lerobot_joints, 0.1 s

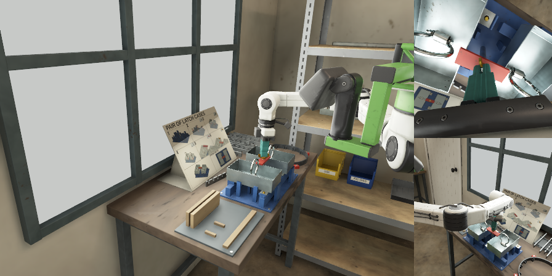R joints 54 96 -98 76 -82 84 148, 874 -132 143, 0 0 -100, -80 60 0, 3. Torso joints 372. Base. Camera 185 841 630, 69 -64 -34, -67 -74 2
{"j1.pos": 53.7, "j2.pos": 96.1, "j3.pos": -98.2, "j4.pos": 75.9, "j5.pos": -82.0, "j6.pos": 83.6, "j7.pos": 147.8, "grip.pos": 3, "t1.pos": 372.3, "forward.pos": 0.0, "left.pos": 0.0, "turn_left.pos": 0.0}

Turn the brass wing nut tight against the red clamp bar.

{"j1.pos": 53.7, "j2.pos": 96.5, "j3.pos": -98.9, "j4.pos": 75.7, "j5.pos": -81.4, "j6.pos": 83.0, "j7.pos": 164.5, "grip.pos": 46, "t1.pos": 372.2, "forward.pos": -0.1, "left.pos": -0.1, "turn_left.pos": 0.0}
